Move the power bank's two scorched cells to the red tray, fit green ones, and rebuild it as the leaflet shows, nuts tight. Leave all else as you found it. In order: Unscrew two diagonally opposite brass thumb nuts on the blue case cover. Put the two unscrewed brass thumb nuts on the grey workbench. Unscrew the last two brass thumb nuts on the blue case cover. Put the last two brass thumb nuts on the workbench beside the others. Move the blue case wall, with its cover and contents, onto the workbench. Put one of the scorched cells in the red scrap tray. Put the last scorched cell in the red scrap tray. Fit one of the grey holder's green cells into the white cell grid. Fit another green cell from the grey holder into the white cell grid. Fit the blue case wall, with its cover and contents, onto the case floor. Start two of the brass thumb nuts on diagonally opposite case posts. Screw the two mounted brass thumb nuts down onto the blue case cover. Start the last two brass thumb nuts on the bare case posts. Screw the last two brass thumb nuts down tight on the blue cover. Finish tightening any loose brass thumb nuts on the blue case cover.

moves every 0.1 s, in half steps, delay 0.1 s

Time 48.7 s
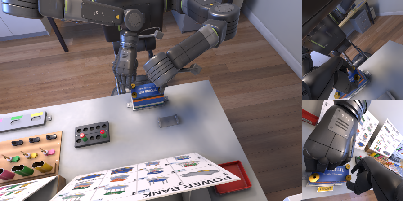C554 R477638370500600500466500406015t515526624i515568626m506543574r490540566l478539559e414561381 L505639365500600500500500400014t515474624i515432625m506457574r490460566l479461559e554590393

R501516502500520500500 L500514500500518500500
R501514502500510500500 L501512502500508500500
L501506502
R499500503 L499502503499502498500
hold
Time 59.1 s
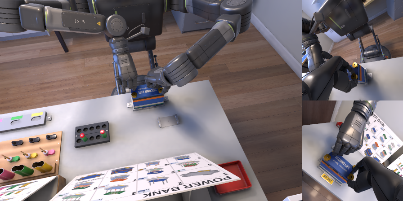C554 R477642370500600500535500406006t516531624i515561625m506544568r490540560l479540554e394570380 L505642365501600500565500424006t514469624i515439625m507456568r490460561l479461555e568589400

R499498503499426498500e437530515 L501498502500426500500t503484495m500500497r500499497l500499498e552484539
R499498503500426500500m500500497l500501498 L501498502500426500500
R499498503500426500500 L501496504498426501500e545474547
R500498500502426499500m500501498r499501499l500501499 L501498504498426501500m500499498r499499499l500499499
R500498500500424500500 L501498502498426501500e525454546
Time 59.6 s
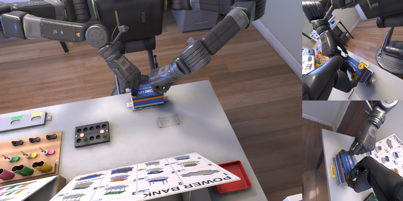C554 R477642370500600500586500449006t516532624i515562625m507544564r490541557l478541551e379577383 L505642364501600500598499482006t514469624i516439625m507456565r491459557l479460552e581584411

R499498503500424500500 L501498502500426500500
R499498503500426500500 L501496502500426500500t505484495r500498499l500499499
R499498503500428500500 L503498501500428500500
R499498503500430500500 L501498502499432498500e462414528
R499498503500436500500 L499498503499438498500
